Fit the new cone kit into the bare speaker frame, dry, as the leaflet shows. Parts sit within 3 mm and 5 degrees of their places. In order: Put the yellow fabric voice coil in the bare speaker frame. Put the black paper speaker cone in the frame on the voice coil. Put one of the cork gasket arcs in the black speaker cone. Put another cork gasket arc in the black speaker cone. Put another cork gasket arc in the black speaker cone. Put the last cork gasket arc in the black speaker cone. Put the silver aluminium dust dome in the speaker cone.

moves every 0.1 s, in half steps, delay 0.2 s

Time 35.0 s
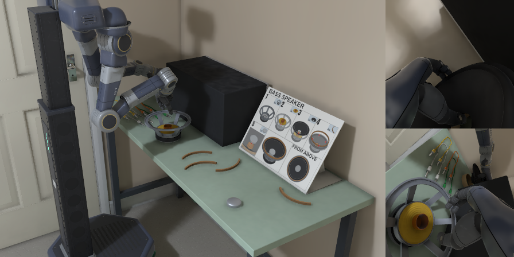C526 R469693711528594520449496586049t515515625i524579625m506578625r490540566l479540559e413672639 L472705835549585518420552471080t515502624i524408625m506408625r490457555l478458551e385673755

L483392484
L484392486
L482392486
L479394485
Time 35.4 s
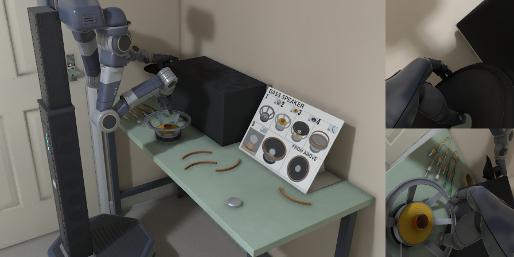C526 R469693711528594520449496586049t515515625i524579625m506578625r490540566l479540559e413672639 L469682832549585518420552471080t515502624i524408625m506408625r490457555l478458551e384673755

L470406475500490500500
L456426462499480498500t499491502i500505501r500499500
L447466452499472498500
L442506450501466498500
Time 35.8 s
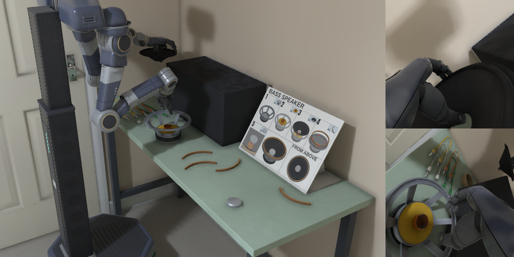C526 R469694711528594520449496586049t515515625i524579625m506578625r490540566l479540559e413672639 L463661828548585521422552466080t515502624i524408625m506408625r490457555l478458551e384673754

L444534449502464499500
L445548453502462499500
L446552455501462498500
L446552455501462498500
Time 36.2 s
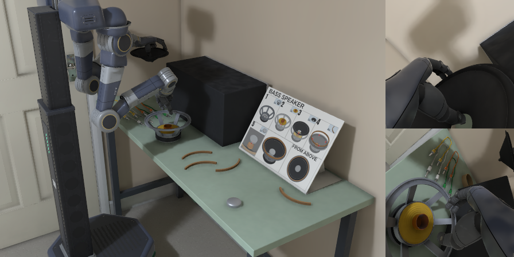C526 R469693711528594520449496586049t515515625i524579625m506578625r490540566l479540559e413672639 L451663817542585533434553447080t514503625i524408626m506408625r490457556l478458551e366674735

L448550454502464499500t501491501
L448548456502464499500
L449546458501464498500
L453544459501466498500
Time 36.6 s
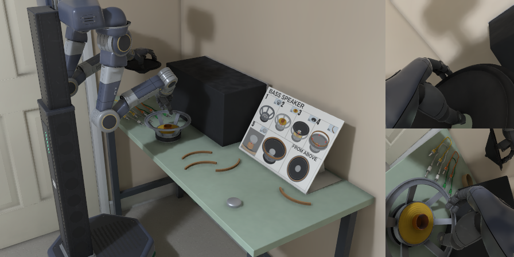C526 R469693711528594520449496586049t515515625i524579625m506578625r490540566l479540559e413672639 L439675808532583545452555432080t514502625i524408626m506408625r490457556l478458551e349667718

L462538467502472499500e491468446
L471528477502480499500e489480474
R498498501 L482514486502488499500
hold
